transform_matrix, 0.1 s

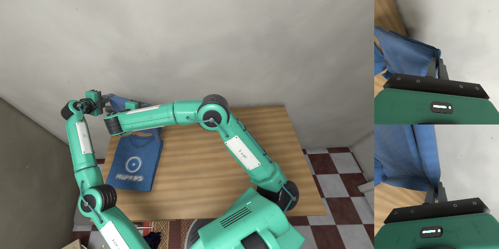R 714 -80 382, 42 -73 -54, 29 -46 84, 8. L 896 23 383, 43 -73 -54, 27 -46 84, 7. Base. Camera 134 69 1049, 46 -30 -84, -64 -77 -8
right matrix: 0.859 0.286 0.424 0.714 0.511 -0.460 -0.726 -0.080 -0.012 0.840 -0.542 0.382; gripper: 0.008
left matrix: 0.863 0.268 0.428 0.896 0.505 -0.465 -0.727 0.023 0.004 0.844 -0.536 0.383; gripper: 0.007
base: 0.000 0.000 0.000

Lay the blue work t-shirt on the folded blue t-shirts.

right matrix: 0.817 0.297 0.494 0.738 0.577 -0.409 -0.707 -0.097 -0.008 0.863 -0.505 0.369; gripper: 0.005
left matrix: 0.821 0.273 0.502 0.912 0.571 -0.405 -0.714 0.020 0.008 0.872 -0.489 0.371; gripper: 0.005
base: 0.000 0.000 0.001
